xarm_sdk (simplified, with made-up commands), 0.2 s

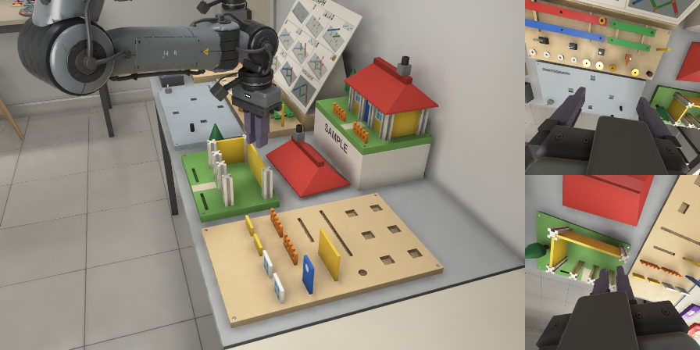R 239 -131 143, 0 1 -100, 51 -86 0, 17. L 300 280 196, 0 0 -100, 0 -100 0, 94. Base. Camera 2 -941 611, 24 80 -55, 95 -30 -1
right.set_servo_cartesian([238.9, -131.0, 143.2, -179.8, -0.3, 30.5])
right.set_gripper_position(155)
left.set_servo_cartesian([299.7, 279.8, 196.3, 179.9, 0.0, 0.0])
left.set_gripper_position(850)
base.move(0.0, 0.0, 0.0)

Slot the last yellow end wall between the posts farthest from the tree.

right.set_servo_cartesian([250.4, -183.2, 140.1, -180.0, -0.1, 42.2])
left.set_servo_cartesian([299.7, 280.2, 196.3, 180.0, 0.0, 0.0])
